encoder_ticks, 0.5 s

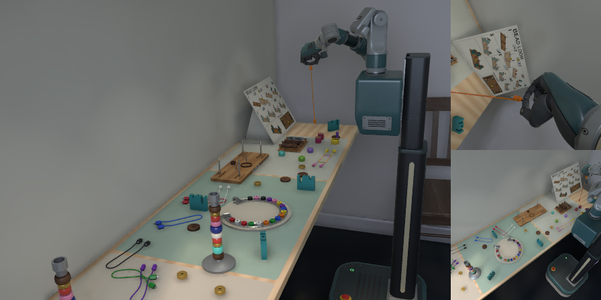R joints -15 103 58 133 73 -107 22, 374 -366 374, 4 -67 -74, 100 4 1, 0, tips 17 39 106, 19 50 108, 7 46 62, -10 44 56, -22 42 51. Torso joints 624. Base. Camera -75 1811 699, 37 -87 -32, -93 -37 -6
1879,3216,2705,3565,2876,829,2301,0,17,39,106,19,50,108,7,46,62,-10,44,56,-22,42,51,624,0,0,2048

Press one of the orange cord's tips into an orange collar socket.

1873,3304,2680,3551,2903,796,2419,0,19,52,99,22,37,98,7,46,62,-10,44,55,-22,42,51,625,0,0,2048
